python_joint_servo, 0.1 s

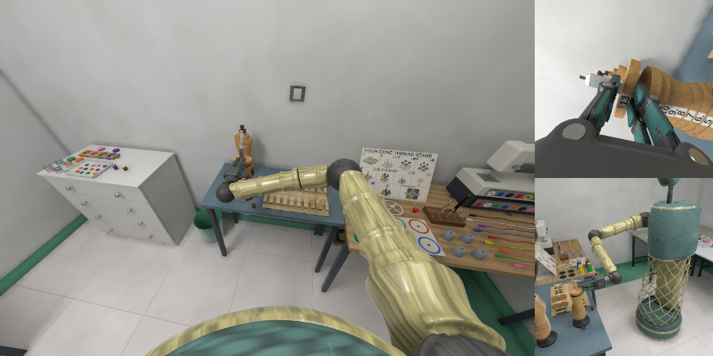R joints 81 20 74 93 -8 95 18, 928 -14 272, 94 -34 0, 0 0 -100, 23. Torso joints 725. Base. Head -10 40. Camera 135 -16 825, 75 -14 -64, -18 -98 0
arm.servo_j([1.422, 0.347, 1.290, 1.622, -0.134, 1.665, 0.318])
arm.gripper.move(0.023)
torso.move(0.725)
base.move(0.000, 0.000, 0.000)
head.move(-0.178, 0.699)

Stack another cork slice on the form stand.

arm.servo_j([1.423, 0.363, 1.279, 1.693, -0.136, 1.720, 0.317])
